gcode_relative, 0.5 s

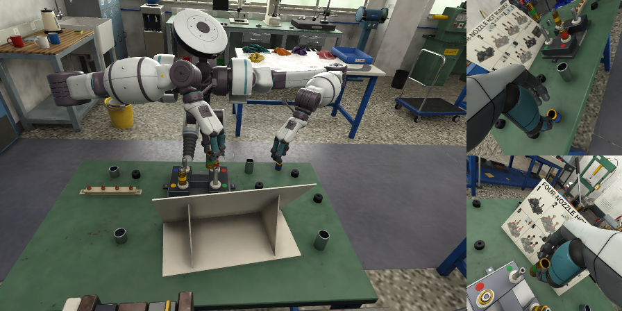R 711 36 216, 0 0 -100, 87 50 0, 19, tips 22 38 153, 34 77 154, 9 78 154. L 532 340 78, 0 0 -100, -77 64 0, 36, tips 21 -30 154, 34 -86 154, 9 -86 154. Base. Camera 1422 32 717, -81 9 -58, 7 100 6

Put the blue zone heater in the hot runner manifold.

T1 G91 G1 X-12.2 Y16.6 Z-5.0 A0.0 B0.0 C0.0 S3.5
